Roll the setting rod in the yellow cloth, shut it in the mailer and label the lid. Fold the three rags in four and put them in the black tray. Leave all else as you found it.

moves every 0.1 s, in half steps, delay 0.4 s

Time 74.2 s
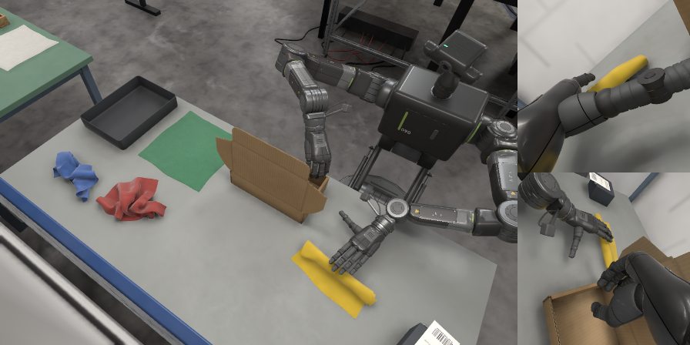C553 R554720417500600500519500402025t515527624i521567625m504567625r487567621l472569609e535688515 L577764360463588469568548555096t622498532i526363605m504356611r484362605l462380589e686710366

L496512495
L495510494
L492510491
L491510489
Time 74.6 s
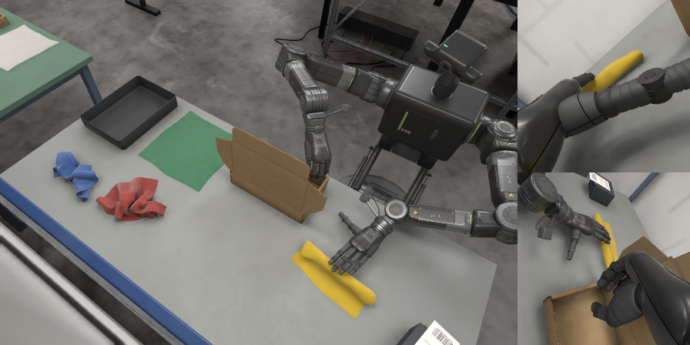C553 R554720417500600500519500402025t515527624i521567625m504567625r487567621l472569609e535688515 L577766360462587469568549555096t622498532i526362603m504355610r484361604l462380589e686713366

L488508486e485496504
L487508485
L486508483
L485510482
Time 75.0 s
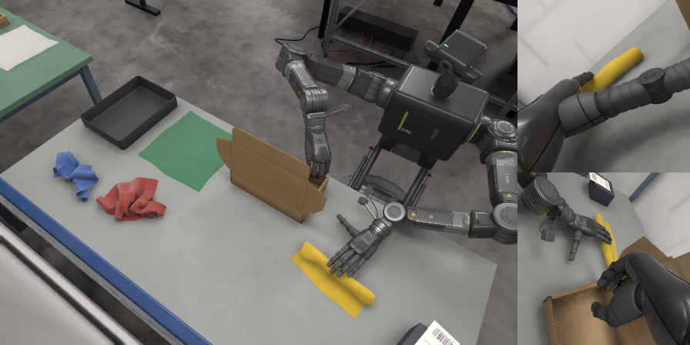C553 R554720417500600500519500402025t515527624i521567625m504567625r487567621l472569609e535688515 L576767358462587468567550555096t622498532i526360602m504355610r484361603l462380589e685714367

L483508483
L483508483
L483508483
L485508482
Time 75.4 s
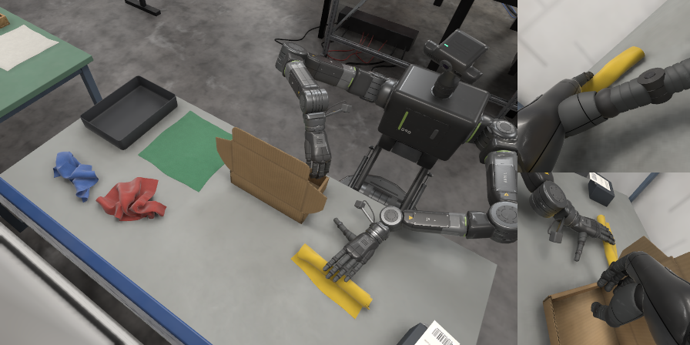C553 R554720417500600500519500402025t515527624i521567625m504567625r487567621l472569609e535687515 L572768355462587468567550555096t622498532i525360601m504355610r484362604l462379588e682714367

L485510482e481498508
L485510482e481498508
L485512482e481500508
L486512483
